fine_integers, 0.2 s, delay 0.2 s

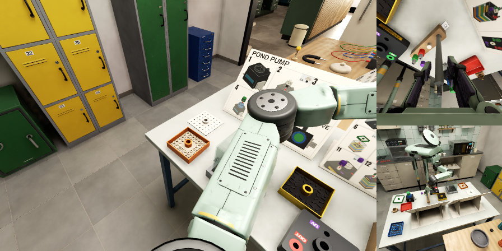R 386 -533 173, -42 -3 -91, 3 -100 2, 36. Base. Head 0 44. Camera 239 0 557, 73 0 -69, 0 -100 0
38631,-53329,17277,30436,399,-6712,3626,0,0,0,2,7594

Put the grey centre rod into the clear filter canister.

38712,-53366,16219,31367,-417,-1082,3626,0,0,0,0,7594
